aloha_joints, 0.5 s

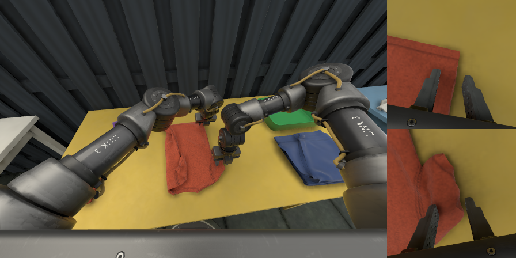R joints 94 17 -116 120 -66 -9 2, 406 -138 839, 0 0 -100, 13 -99 0, 38. L joints 85 -21 -118 38 -62 -7 -18, 668 -61 839, 42 5 -91, 13 -99 0, 32. Torso joints 727. Base. Camera 127 0 1419, 65 0 -76, 0 -100 0
[1.486, -0.368, -2.053, 0.665, -1.078, -0.114, -0.317, 0.29, 1.634, 0.304, -2.030, 2.093, -1.159, -0.157, 0.037, 0.35, 0.727, 0.000, 0.000, 0.000]

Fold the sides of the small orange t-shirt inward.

[1.472, -0.372, -2.061, 0.651, -1.068, -0.116, -0.323, 0.29, 1.620, 0.304, -2.035, 2.084, -1.154, -0.169, 0.028, 0.35, 0.727, 0.000, 0.000, 0.000]
